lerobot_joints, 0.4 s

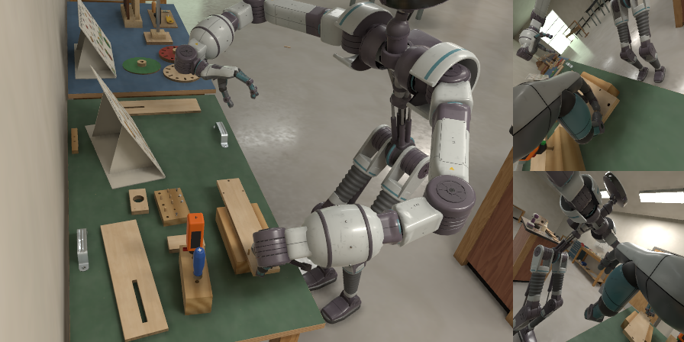R joints 98 74 -93 101 -22 95 74, 454 -329 1036, -39 51 -77, -44 63 64, 96, tips 21 0 153, 29 117 155, 6 117 154. L joints 93 47 -84 69 123 -85 -114, 733 299 880, 8 -15 -99, 61 79 -7, 0, tips 24 -46 133, 28 -68 135, 9 -55 80. Torso joints 488. Base. Camera 1322 1001 1888, -48 -64 -60, -85 51 13
{"right_j1.pos": 98.0, "right_j2.pos": 74.5, "right_j3.pos": -93.0, "right_j4.pos": 100.5, "right_j5.pos": -22.1, "right_j6.pos": 95.0, "right_j7.pos": 74.4, "right_grip.pos": 81, "right_thumb_x.pos": 21.3, "right_thumb_y.pos": -0.2, "right_thumb_z.pos": 153.0, "right_index_x.pos": 29.5, "right_index_y.pos": 116.6, "right_index_z.pos": 154.8, "right_middle_x.pos": 6.0, "right_middle_y.pos": 116.7, "right_middle_z.pos": 154.1, "left_j1.pos": 93.3, "left_j2.pos": 47.3, "left_j3.pos": -83.6, "left_j4.pos": 69.1, "left_j5.pos": 122.6, "left_j6.pos": -85.0, "left_j7.pos": -114.4, "left_grip.pos": 0, "left_thumb_x.pos": 24.2, "left_thumb_y.pos": -45.9, "left_thumb_z.pos": 132.6, "left_index_x.pos": 28.0, "left_index_y.pos": -67.9, "left_index_z.pos": 135.2, "left_middle_x.pos": 8.8, "left_middle_y.pos": -55.3, "left_middle_z.pos": 79.8, "t1.pos": 488.0, "forward.pos": 0.0, "left.pos": 0.0, "turn_left.pos": 0.0}

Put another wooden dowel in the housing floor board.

{"right_j1.pos": 98.1, "right_j2.pos": 74.3, "right_j3.pos": -92.9, "right_j4.pos": 100.3, "right_j5.pos": -22.1, "right_j6.pos": 95.1, "right_j7.pos": 74.5, "right_grip.pos": 81, "right_thumb_x.pos": 21.5, "right_thumb_y.pos": -0.6, "right_thumb_z.pos": 153.1, "right_index_x.pos": 29.4, "right_index_y.pos": 116.9, "right_index_z.pos": 154.7, "right_middle_x.pos": 6.0, "right_middle_y.pos": 116.7, "right_middle_z.pos": 154.0, "left_j1.pos": 92.3, "left_j2.pos": 46.7, "left_j3.pos": -83.5, "left_j4.pos": 68.0, "left_j5.pos": 122.1, "left_j6.pos": -84.6, "left_j7.pos": -115.3, "left_grip.pos": 0, "left_thumb_x.pos": 28.3, "left_thumb_y.pos": -68.0, "left_thumb_z.pos": 120.5, "left_index_x.pos": 32.4, "left_index_y.pos": -47.9, "left_index_z.pos": 122.2, "left_middle_x.pos": 8.8, "left_middle_y.pos": -56.3, "left_middle_z.pos": 78.8, "t1.pos": 487.2, "forward.pos": -0.2, "left.pos": 0.0, "turn_left.pos": 0.0}
